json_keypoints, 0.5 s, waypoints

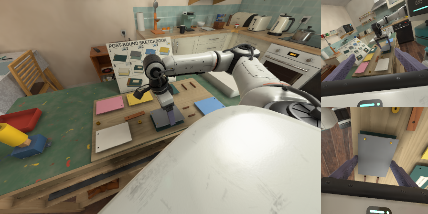R 348 -323 56, -9 -22 -97, 92 -39 0, 105. L 439 196 251, -4 -100 -7, -96 6 -27, 128. Base. Head -45 46. Camera 127 -56 461, 49 -49 -72, -70 -71 0
{"right": {"points": [358.9, -297.2, 172.3, 290.8, -298.9, 55.4, 405.6, -348.1, 55.9]}, "left": {"points": [444.4, 315.2, 259.5, 368.1, 200.1, 231.0, 510.3, 191.0, 271.4]}, "base": [0.0, 0.0, 0.000], "head": [-0.779, 0.804]}

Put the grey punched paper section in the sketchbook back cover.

{"right": {"points": [358.9, -297.2, 166.4, 295.4, -300.8, 49.5, 401.1, -346.2, 50.1]}, "left": {"points": [444.1, 315.2, 259.5, 368.1, 199.9, 231.0, 510.2, 191.2, 271.3]}, "head": [-0.776, 0.804]}
